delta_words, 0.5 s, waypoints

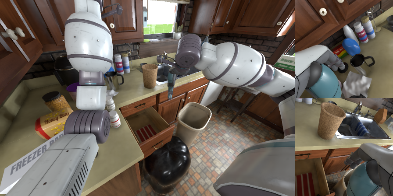R 132 322 482, -7 99 -8, 20 10 97, 119, tips 21 -14 152, 30 130 154, 6 130 154. L -235 156 581, 0 100 0, 52 0 -86, 119, tips 21 13 152, 30 -130 154, 6 -130 154. Camera 1429, 0 62 78, 100 0 0

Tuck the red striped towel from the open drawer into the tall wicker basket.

R left 87 down 162 away 78 tipaway 2 cw 31 tipright 4t500500500i500500500m500500500 L left 1 tipaway 0
